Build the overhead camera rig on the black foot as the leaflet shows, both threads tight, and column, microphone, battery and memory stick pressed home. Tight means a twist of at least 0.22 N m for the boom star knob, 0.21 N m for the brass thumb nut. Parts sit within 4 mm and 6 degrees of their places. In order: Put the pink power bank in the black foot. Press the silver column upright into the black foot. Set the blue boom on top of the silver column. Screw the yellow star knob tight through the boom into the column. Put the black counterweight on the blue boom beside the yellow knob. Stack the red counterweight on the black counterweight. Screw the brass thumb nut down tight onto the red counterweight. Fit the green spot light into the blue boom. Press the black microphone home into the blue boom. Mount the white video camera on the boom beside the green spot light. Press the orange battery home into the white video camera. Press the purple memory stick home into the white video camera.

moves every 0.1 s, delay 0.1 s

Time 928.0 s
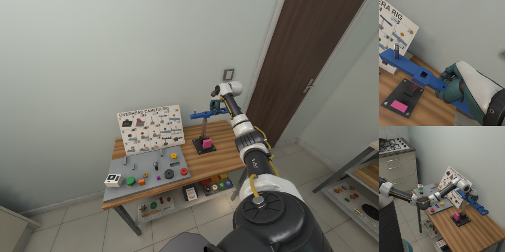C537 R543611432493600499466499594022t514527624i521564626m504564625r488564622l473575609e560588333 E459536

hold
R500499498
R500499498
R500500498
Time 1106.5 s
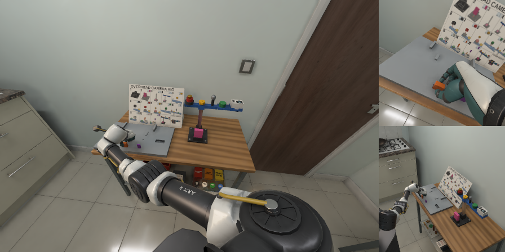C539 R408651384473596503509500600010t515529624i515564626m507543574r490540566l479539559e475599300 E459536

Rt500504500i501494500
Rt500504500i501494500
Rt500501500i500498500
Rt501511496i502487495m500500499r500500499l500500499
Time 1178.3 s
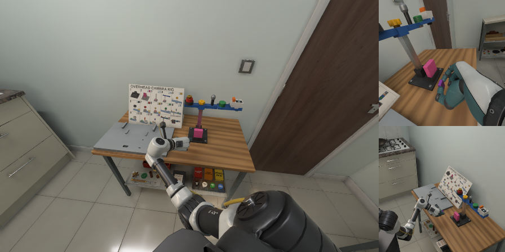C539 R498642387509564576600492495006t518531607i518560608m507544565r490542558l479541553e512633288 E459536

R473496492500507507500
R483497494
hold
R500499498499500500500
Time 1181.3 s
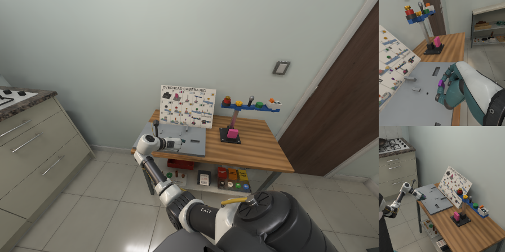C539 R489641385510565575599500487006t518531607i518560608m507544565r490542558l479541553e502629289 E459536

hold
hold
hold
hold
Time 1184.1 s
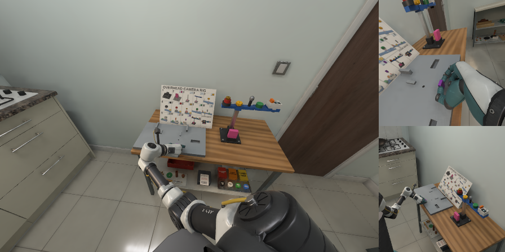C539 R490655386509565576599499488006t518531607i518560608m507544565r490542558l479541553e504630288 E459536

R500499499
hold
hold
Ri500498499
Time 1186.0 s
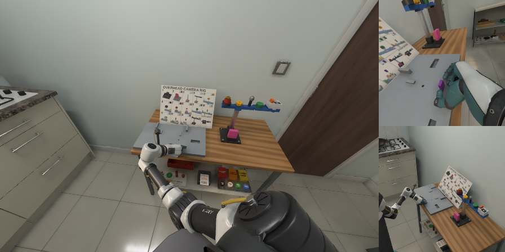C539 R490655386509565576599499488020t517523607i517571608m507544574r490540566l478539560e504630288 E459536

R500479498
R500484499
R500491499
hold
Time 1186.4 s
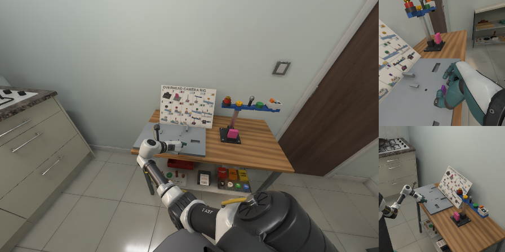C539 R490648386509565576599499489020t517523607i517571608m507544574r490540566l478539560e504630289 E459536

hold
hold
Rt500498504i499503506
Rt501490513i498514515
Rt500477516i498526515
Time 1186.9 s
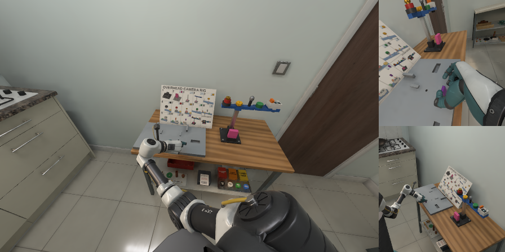C539 R490647386509565576599499488023t517521610i516574613m507544574r490540566l478539560e504630289 E459536

Rt499470510i500528507
Rt499478503
Rt499489500i501507499
Rt499495499
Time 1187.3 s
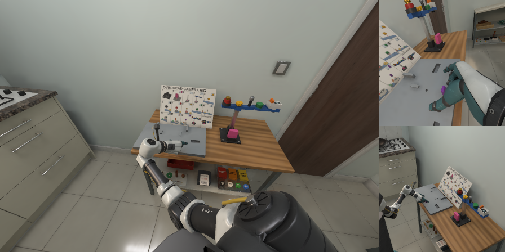C539 R490647386509565576599499488069t516491624i515605624m507544574r490540566l478539560e504630289 E459536

hold
hold
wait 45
R500497499500498500500t500509502i500490502
R500496499498495500500t500515502i500482502
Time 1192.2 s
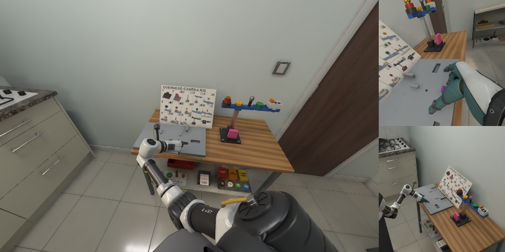C539 R490647386509565576599499488072t515487623i515606624m507544574r490540566l478539560e504630289 E459536

R501496499497493500500t500514501i500484501
R501496499496492500500i500489500
R501496499495490500500i500489500
R502494500494488500500t500504498i500488500
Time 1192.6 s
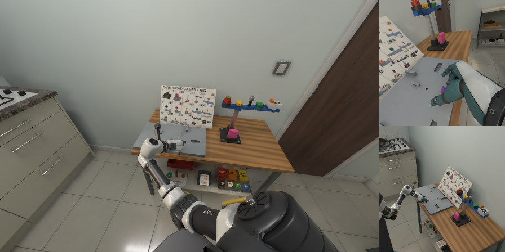C539 R490647386502568573600499498046t516504626i515586625m507544574r490540566l478539560e506631287 E459536

R502494500493486500500t500510500i500488500
R502493501492484499500t500512500i500488500
R503494501492483498500t500511500i500495500
R503493501492483498500t500510500i500495500
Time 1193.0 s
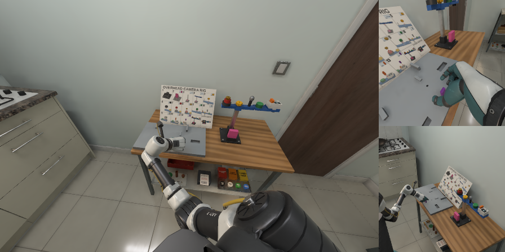C539 R490645387489575565598499518030t516512625i515571626m507544574r490540566l478539560e511633286 E459536

R502493501492484497500t500510500
R502494502492484496500t499500500
R502494502492484496500t501514497i502483495m500500498r500500499l501500499
R502493501492484495500t500504500i500499500m499500500r500500501l501500500
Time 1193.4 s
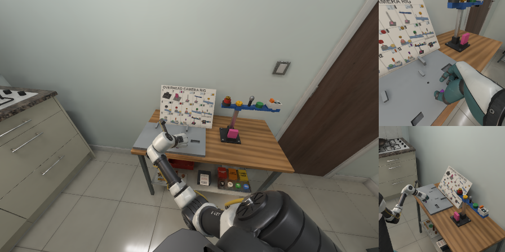C539 R490644387478583551591499541017t515523625i515567626m507544574r490540566l478539560e516634288 E459536

R501493501492484495500t500503501i499504501r500500501
R501494501492484495500t499498501m500500501
R501494501493484494500
R500494500494484493500
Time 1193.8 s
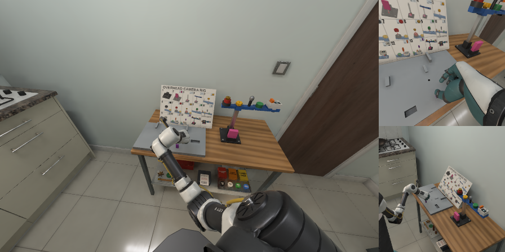C539 R491642388473590535579499562012t515527625i515565625m506544574r490540566l479539560e521634292 E459536

R499494499494484493500
R498494498494483493500
R498495497494483493500
R497497497495484492500
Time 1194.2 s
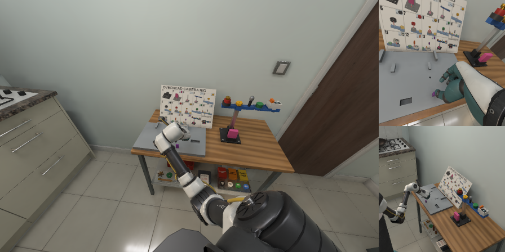C539 R491640387476595520561498579012t515528624i515565626m506544574r490540566l479539560e524632296 E459536

R497499497495484492500
R497500498496484492500
R497500498496485491500
R497501498496485491500
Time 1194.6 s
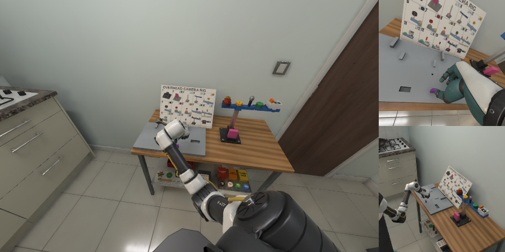C539 R490641386484598508540499592012t515528624i515565626m506544574r490540566l479539560e524631298 E459536

R498501498497486492500
R499501499498487493500
R499500499499490495500
R499500499499493496500
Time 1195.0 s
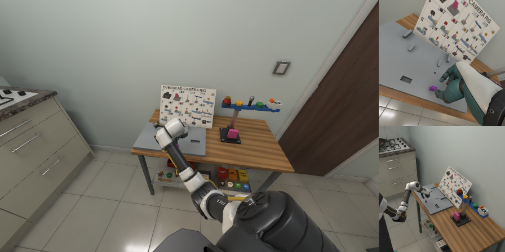C539 R489642385495600501520500598012t515528624i515565626m506544574r490540566l479539560e524630299 E459536

R499502498499495497500
R499503498500497498500
R500502499
R500500499500499500500
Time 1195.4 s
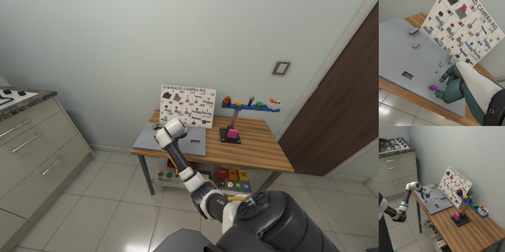C539 R489643385500600500512500599012t515528624i515565626m506544574r490540566l479539560e523630299 E459536

hold
hold
R499505499
R499512498
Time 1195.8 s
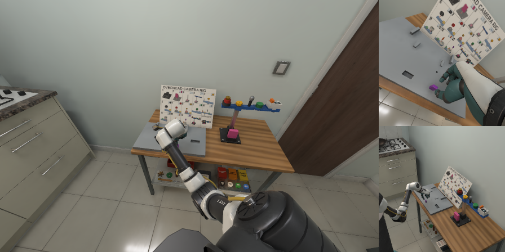C539 R489644385500600500511500599012t515528624i515565626m506544574r490540566l479539560e524631299 E459536

R500514498
R500511498
R500509499
R500507499
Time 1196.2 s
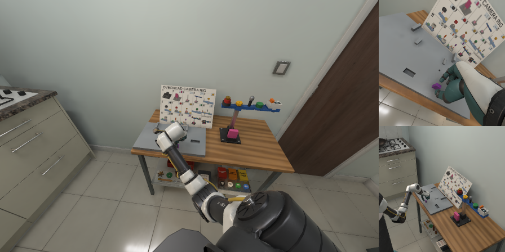C539 R489650385500600500511500599012t515528624i515565626m506544574r490540566l479539560e525632297 E459536

R500503499
R500500499
hold
hold
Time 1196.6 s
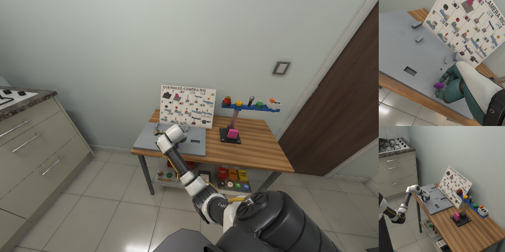C539 R489652385500600500511500599012t515528624i515565626m506544574r490540566l479539560e525632296 E459536

Rt500506500i500494500
hold
Rt500505500i501494500
Rt500505500i501494500
Rt500504500i501494500
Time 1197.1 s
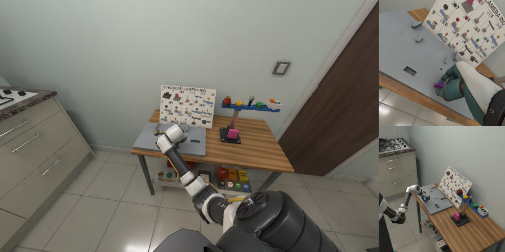C539 R489652385500600500511500599003t515533624i516559626m506544574r490540566l479539560e525632296 E459536

Rt500504500i501494500
Rt501504499i501494498r500500499
Rt501513495i502485494m500500497r500500497l500500498
Rt502522491i504478489
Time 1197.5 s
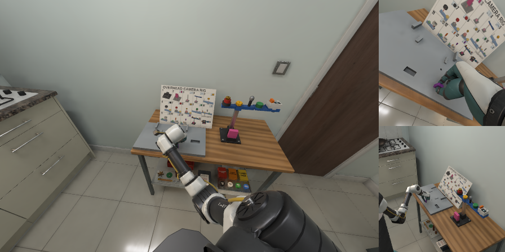C539 R489652385500600500511500599000t515535625i516555626m506544574r490540566l479539559e525632296 E459536

Rt503524490i505477489m500500497r500500497l500500497
R500497498m500500497r500500497
R500491498m500500497r500500497l501500498
R500485498501500500500m500500497r500500497l501501498
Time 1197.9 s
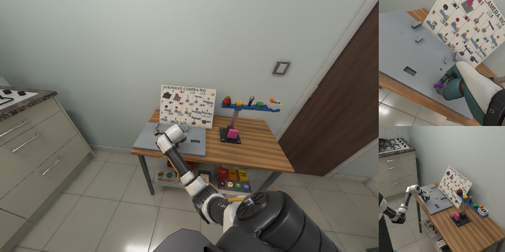C539 R489652385500600500511500599000t515537624i516554626m506544570r490540562l479539556e525632296 E459536

R499481499503498501500m500500497r500500497l501501498
R499479499504497501500m500500497l500500498
R500473501506495502500m500500497r500501497l500500498
R499467503508493502500
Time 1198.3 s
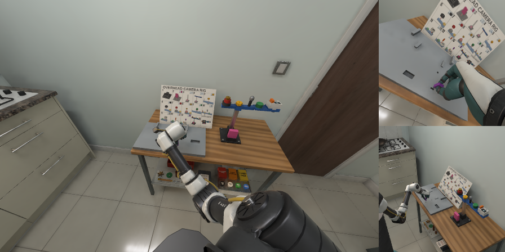C539 R489644385499600504508496600000t515537624i516554625m506544566r490540559l479540553e525632297 E459536

R499460506506491502500m500501497l500501498
R498454509503489500500
R498451509501489499500r499501499
R498454506500490499500
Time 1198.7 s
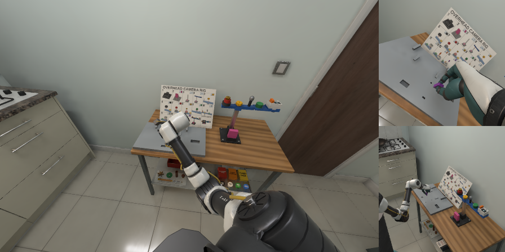C539 R488627389496599511494489599000t515537624i516554625m506545563r490541557l479541551e527629303 E459536

R499460499497491498500
R501469493494492497500r500502499l500501500
R502484488493493497500
R503496486493495498500
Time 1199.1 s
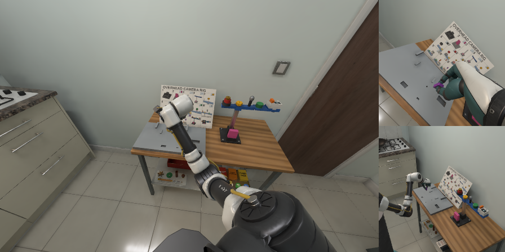C539 R488613388498600505482494598000t515537624i516554625m506545563r490542556l478542551e526621313 E459536

R502501489496497499500
hold
hold
hold
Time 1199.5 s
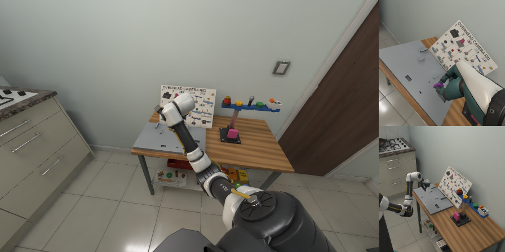C539 R489613385500600501478499597000t515537624i516554625m506545563r490543556l478542551e527620314 E459536

B500498498
B499491492
B498481483
B496472475
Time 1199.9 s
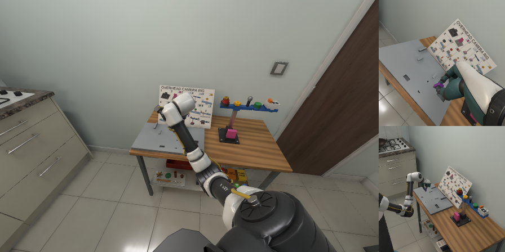C539 R490613386500600501478499597000t515537624i516554625m506545563r490543556l478542551e528620314 E459536

B495464468
B494457463
B493454460
B493453458
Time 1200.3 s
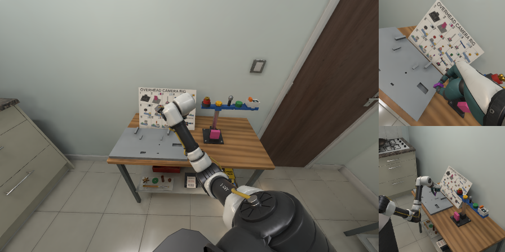C539 R490614385499600500478499598000t515537624i516554625m506545563r490543556l478542551e525620313 E459536

B493454458
B494458462
B495463467
B496471473
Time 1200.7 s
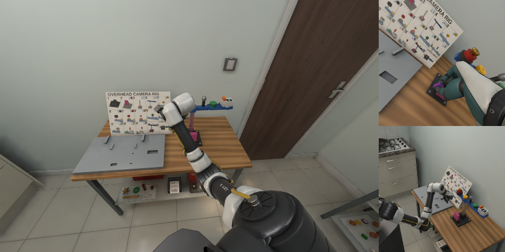C539 R489614385499600500478499597000t515537624i516554625m506545563r490543556l478542551e524620312 E459536

B497480481
B498490491
hold
R498498498500500499500
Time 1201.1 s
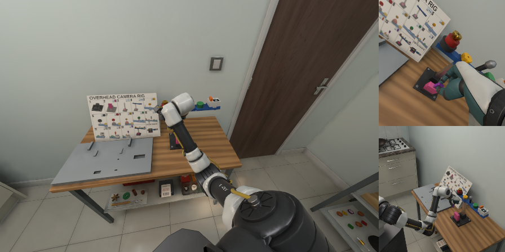C539 R488613384499600500478499597000t515537624i516554625m506545563r490543556l478542551e525620313 E459536

hold
hold
hold
hold
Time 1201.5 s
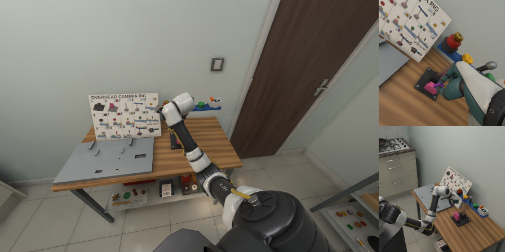C539 R489614385500600500478500597000t515537624i516554625m506545563r490543556l478542551e527620314 E459536

hold
hold
R500489498504500500500
R501479498507500501500
